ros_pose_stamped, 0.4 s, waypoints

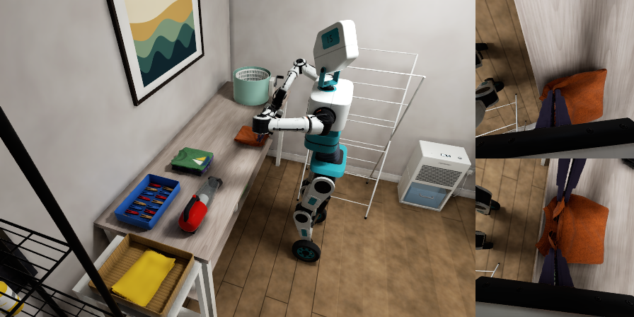R 423 -98 53, 29 24 -93, 95 0 30, 3. L 423 42 53, 28 -21 -94, 96 0 29, 4. Base. Camera 25 1518 1111, 27 -73 -62, -94 -35 0
right_pose: {position: {x: 0.4232, y: -0.0981, z: 0.0527}, orientation: {x: 0.680, y: 0.707, z: 0.191, w: 0.021}}
right_gripper: {position: 0.0033}
left_pose: {position: {x: 0.4230, y: 0.0418, z: 0.0532}, orientation: {x: 0.706, y: 0.685, z: 0.028, w: 0.178}}
left_gripper: {position: 0.0044}
base: {forward: 0.0000, left: 0.0000, turn_left: 0.000}

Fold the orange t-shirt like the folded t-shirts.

right_pose: {position: {x: 0.4159, y: -0.0986, z: 0.0362}, orientation: {x: 0.680, y: 0.707, z: 0.191, w: 0.033}}
right_gripper: {position: 0.0000}
left_pose: {position: {x: 0.4166, y: 0.0416, z: 0.0368}, orientation: {x: 0.704, y: 0.686, z: 0.037, w: 0.181}}
left_gripper: {position: 0.0000}
base: {forward: 0.0001, left: 0.0000, turn_left: 0.000}
